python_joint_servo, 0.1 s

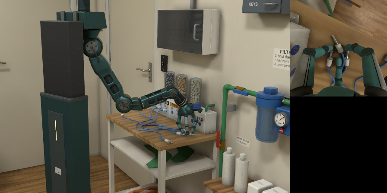R joints 47 22 89 8 -67 159, 424 -375 24, 0 -15 -99, -87 48 -7, 40, tips 0 -27 152, 25 14 152, -26 15 152. Torso joints 636. Base. Camera -1212 -1376 662, 76 61 -23, 62 -78 0
arm.servo_j([0.825, 0.379, 1.556, 0.132, -1.164, 2.772])
arm.gripper.move(0.040)
arm.move_thumb(0.000, -0.027, 0.152)
arm.move_index(0.025, 0.014, 0.152)
arm.move_middle(-0.026, 0.015, 0.152)
torso.move(0.636)
base.move(0.000, 0.000, 0.000)

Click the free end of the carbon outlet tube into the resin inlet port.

arm.servo_j([0.825, 0.373, 1.547, 0.134, -1.147, 2.768])
arm.gripper.move(0.032)
arm.move_thumb(0.000, -0.022, 0.152)
arm.move_index(0.021, 0.012, 0.152)
arm.move_middle(-0.022, 0.013, 0.152)
